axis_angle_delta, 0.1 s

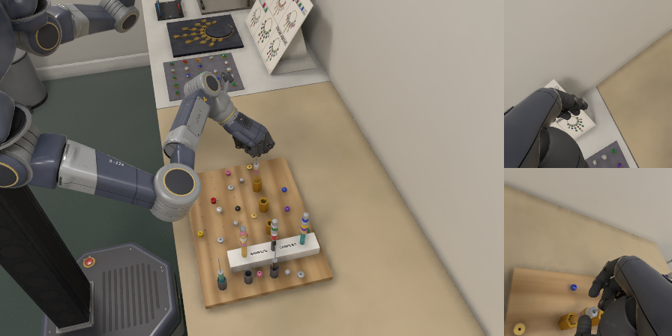R 570 -33 148, 4 1 -100, 86 -50 3, 13, tips 17 27 106, 17 67 108, 6 43 74, -10 40 66, -21 39 60. L 505 338 417, 0 0 -100, -100 0 0, 96, tips 15 12 123, 21 -106 124, 4 -106 125, -13 -107 122, -28 -104 102. Base. Camera 390 -814 974, 15 65 -74, 97 -23 -1

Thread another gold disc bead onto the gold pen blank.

right position: 0.0 3.7 -3.0; rotation: -0.63 0.55 -0.55 0.1; gripper: 1.4; thumb: 0.0 0.0 0.1; index: 0.0 0.0 0.0; middle: 0.0 0.0 0.0; ring: 0.0 0.0 -0.1; little: 0.1 0.0 -0.1
left position: 0.0 0.1 -0.1
base: 0.0 0.0 0.0
